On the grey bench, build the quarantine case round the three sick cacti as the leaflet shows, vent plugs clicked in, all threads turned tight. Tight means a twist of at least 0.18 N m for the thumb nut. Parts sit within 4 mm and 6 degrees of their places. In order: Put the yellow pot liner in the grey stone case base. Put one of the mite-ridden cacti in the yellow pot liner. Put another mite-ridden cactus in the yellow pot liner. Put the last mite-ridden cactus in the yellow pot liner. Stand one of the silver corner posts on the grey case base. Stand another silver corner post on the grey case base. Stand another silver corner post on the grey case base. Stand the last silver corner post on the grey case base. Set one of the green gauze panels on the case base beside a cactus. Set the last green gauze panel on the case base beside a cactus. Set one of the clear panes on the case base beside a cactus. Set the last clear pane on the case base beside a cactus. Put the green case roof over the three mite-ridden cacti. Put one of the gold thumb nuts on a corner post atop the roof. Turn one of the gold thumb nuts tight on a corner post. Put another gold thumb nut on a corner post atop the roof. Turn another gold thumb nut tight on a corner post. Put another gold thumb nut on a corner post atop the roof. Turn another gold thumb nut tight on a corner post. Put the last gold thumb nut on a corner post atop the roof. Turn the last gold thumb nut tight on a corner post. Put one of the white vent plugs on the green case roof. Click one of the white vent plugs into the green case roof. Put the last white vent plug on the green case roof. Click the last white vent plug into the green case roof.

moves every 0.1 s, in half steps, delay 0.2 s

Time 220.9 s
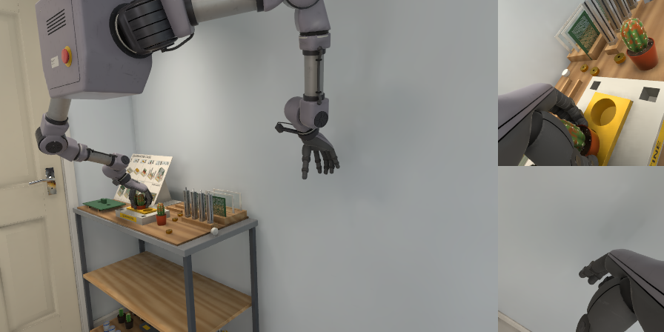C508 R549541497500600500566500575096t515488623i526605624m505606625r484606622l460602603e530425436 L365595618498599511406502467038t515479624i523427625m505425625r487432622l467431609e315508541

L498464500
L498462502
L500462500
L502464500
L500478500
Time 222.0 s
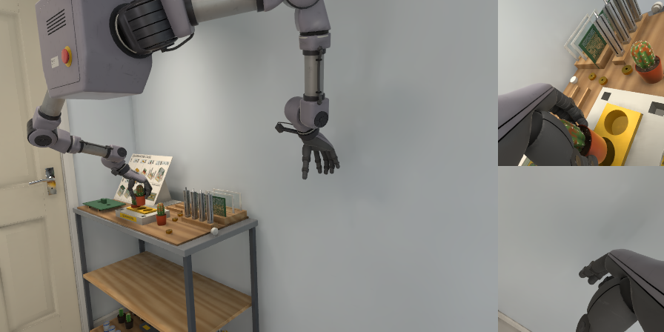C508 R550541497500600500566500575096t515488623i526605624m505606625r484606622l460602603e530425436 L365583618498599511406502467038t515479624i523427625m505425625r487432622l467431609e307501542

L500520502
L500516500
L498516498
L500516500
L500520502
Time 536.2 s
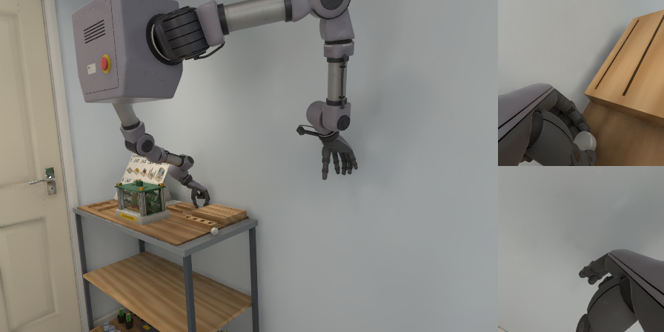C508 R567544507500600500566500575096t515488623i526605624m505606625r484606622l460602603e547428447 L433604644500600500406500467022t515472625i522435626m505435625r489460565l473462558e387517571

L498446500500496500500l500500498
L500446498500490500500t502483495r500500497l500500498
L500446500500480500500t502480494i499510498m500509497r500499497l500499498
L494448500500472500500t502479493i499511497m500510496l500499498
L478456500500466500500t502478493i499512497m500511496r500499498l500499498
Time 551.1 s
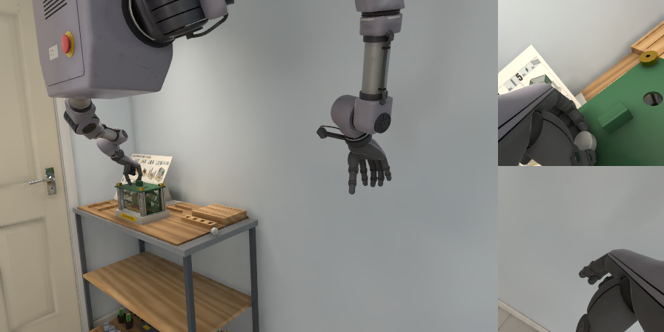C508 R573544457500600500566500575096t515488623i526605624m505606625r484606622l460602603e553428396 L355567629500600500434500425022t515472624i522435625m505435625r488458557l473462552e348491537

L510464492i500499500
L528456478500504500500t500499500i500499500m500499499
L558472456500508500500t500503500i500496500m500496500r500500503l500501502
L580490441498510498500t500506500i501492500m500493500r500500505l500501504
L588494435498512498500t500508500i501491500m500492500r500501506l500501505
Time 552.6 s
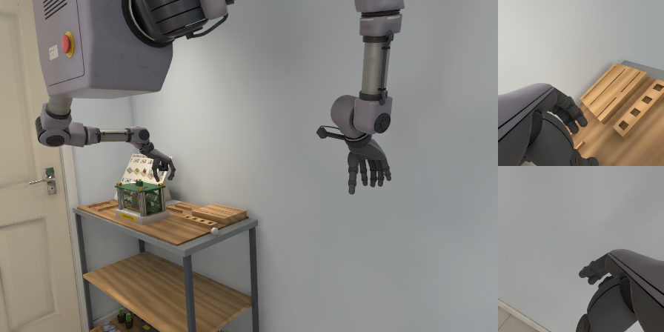C508 R573544457500600500566500575096t515488623i526605624m505606625r484606622l460602603e553428396 L404558592500600500419500441042t515481624i523425625m505425625r489460566l473463559e334500516

L586512439500512500500
L580522441500512500500
L576536444498512500500
L574548446498512500500
L570560450500510500500
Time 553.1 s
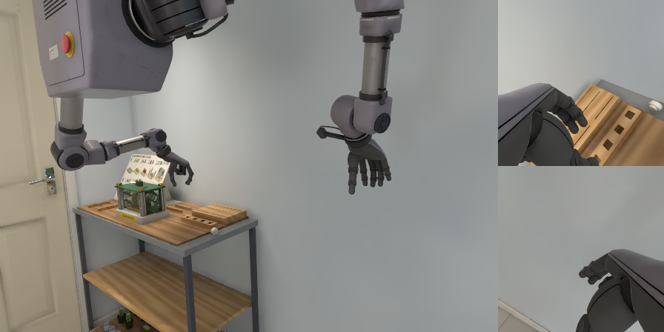C508 R573544457500600500566500575096t515488623i526605624m505606625r484606622l460602603e553428396 L427561576500600501413500450042t515481624i523425625m505425625r489460566l473463559e353519503

L566570452500510500500
L560572454500512500500
L560572456500512500500
L560572454500510500500
L558570458500510500500
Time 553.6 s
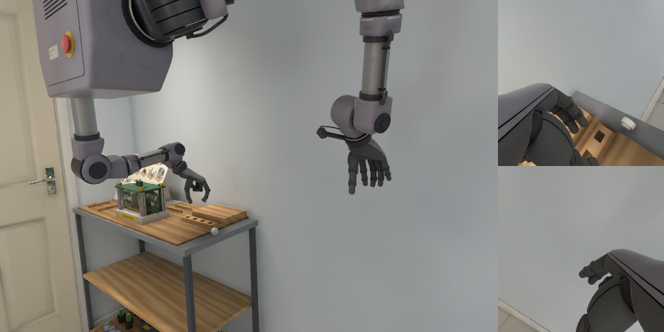C508 R573544457500600500566500575096t515488623i526605624m505606625r484606622l460602603e553428396 L444578563500600500409500459042t515481624i523425625m505425625r489460566l473463559e376529489

L550562462500510500500
L540550470500508500500
L526532480
L512514490
L502502498
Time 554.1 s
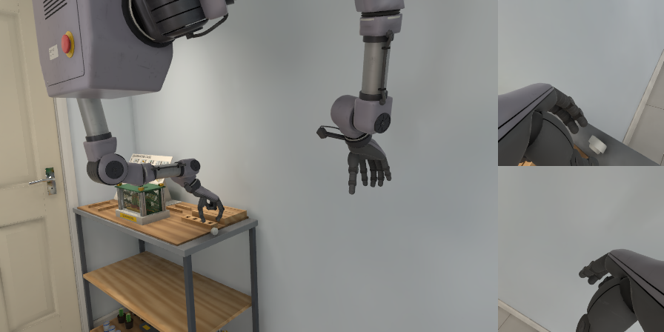C508 R573544457500600500566500575096t515488623i526605624m505606625r484606622l460602603e553428396 L458595554499600500406499467042t515481624i523425625m505425625r489460566l473463559e391530482

hold
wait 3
L498500502
hold
hold
hold
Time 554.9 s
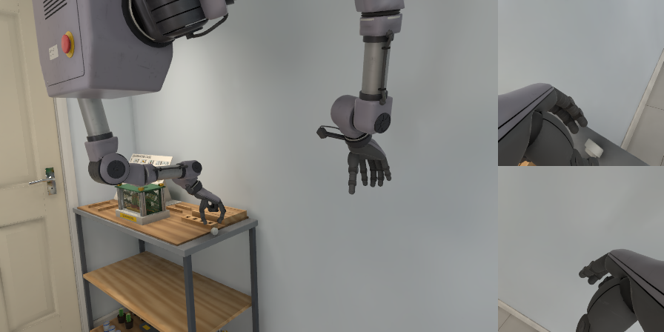C508 R573544457500600500566500575096t515488623i526605624m505606625r484606622l460602603e553428396 L458595553499600500406499467042t515481624i523425625m505425625r489460566l473463559e393530481

hold
Lt500504501i500496502m500504498
Lt500513502i501486503m500517487
Lt500523501i502480502m500530468
Lt500526498i502476498m500526458
Lt500519497m500515466
Lm500501482
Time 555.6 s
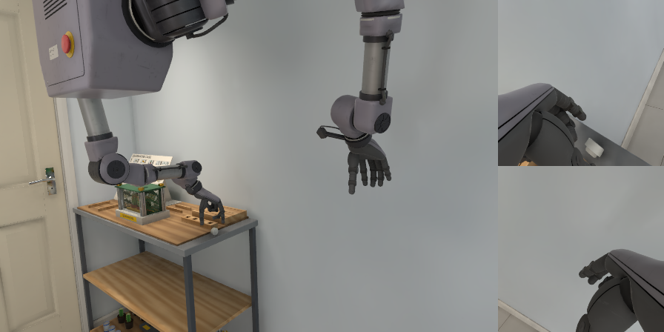C508 R573544457500600500566500575096t515488623i526605624m505606625r484606622l460602603e553428396 L458595553499600500406499467055t515498626i525407628m505449604r489460566l473463559e393530481

Lm500501492
Lm500500495
L500496500502500500500t500499500i500502500m500501497
L502478498504496504500t500495501i499505500
L502462498508494506500t500492501i499508500
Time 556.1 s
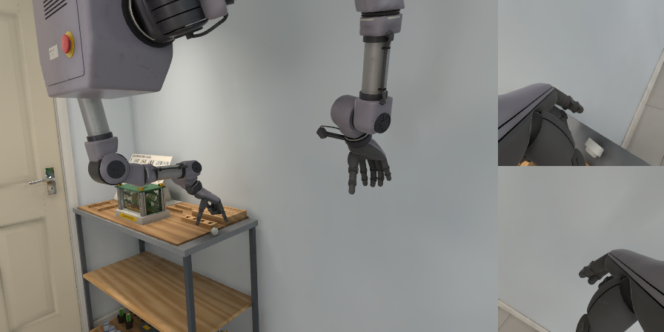C508 R573544457500600500566500575096t515488623i526605624m505606625r484606622l460602603e553428396 L458595553499600500406499467071t515512623i526397625m505456575r489460566l473463559e393530481

L502470498506496506500t500490501i499507499
L500490500502498502500t500489500
Lt500489500i499505499
Lt500489500i499507500
Lt500489500i499510500
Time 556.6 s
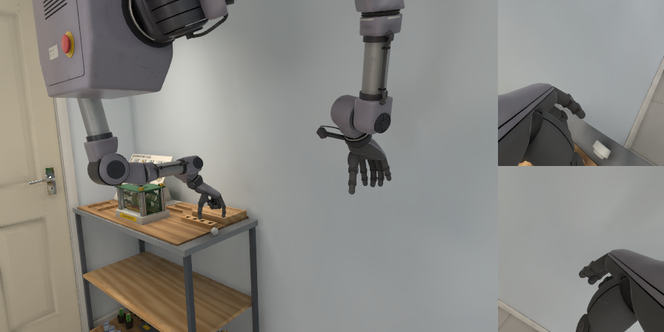C508 R573544457500600500566500575096t515488623i526605624m505606625r484606622l460602603e553428396 L458590553496600504407498464052t515499624i525409626m505456574r489460566l473463559e394530478

Lt500488500i499511500
Lt500499500i500501500 B501499500
Lt500490499i499510499m500500498r500500499l500500499 B503490500
Lt500502500i500502500m500500499r500500501l500500501 B506476500
L506500496500500500500t500498500i499505500m500500501r500500501 B509461500
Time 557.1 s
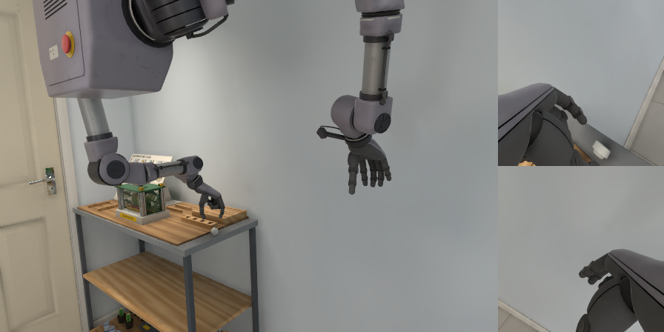C508 R573544457500600500566500575096t515488623i526605624m505606625r484606622l460602603e553428396 L459590553496600504407498464034t515486624i524419626m505456574r489460566l473463559e394530478

L506500496t500497500i499505500m500500501r500500501l500500501 B512451500
Lt501483498i499517497m500500498r500500497l500500498 B514445500
Lt500499500i500499500m500500499r500500499l500500499 B514443500
Lm500500501 B513445500
Lm500500502l500500501 B511452500
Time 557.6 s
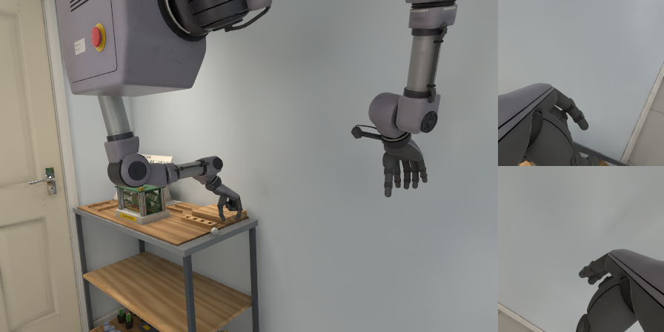C508 R594544446500600500566500575096t515488623i526605624m505606625r484606622l460602603e572428386 L480590542496600504407498464016t515476623i522434624m505456573r489460565l473463559e413530468

Li500497500m500500501r500500501 B509463500
B505479500
hold
hold
hold
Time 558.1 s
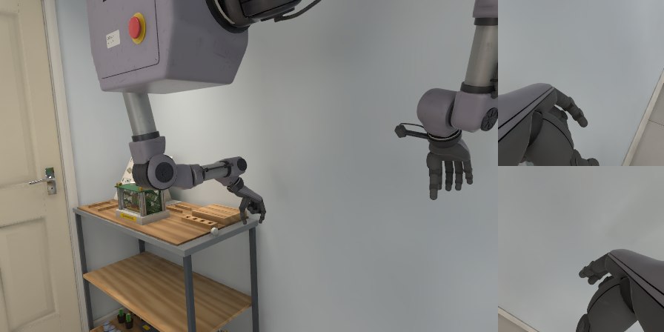C508 R613544436500600500566500575096t515488623i526605624m505606625r484606622l460602603e592428375 L499590532496600504407498464027t515483624i523425625m505457574r489460566l473463559e434530457

hold
hold
hold
L484504508512492506500
L466508518526482512500
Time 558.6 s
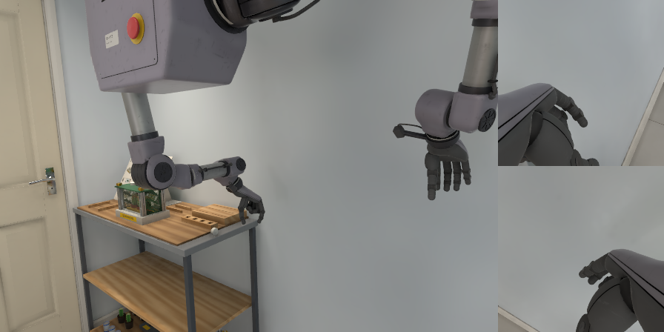C508 R612544436500600500566500575096t515488623i526605624m505606625r484606622l460602603e592428375 L498590532496600504407498464027t515483624i523425625m505457574r489460566l473463560e433530457

L450512522536476518500
L444512528542474522500
L442514530546470522500
L442514530546470522500
L444514530546472522500
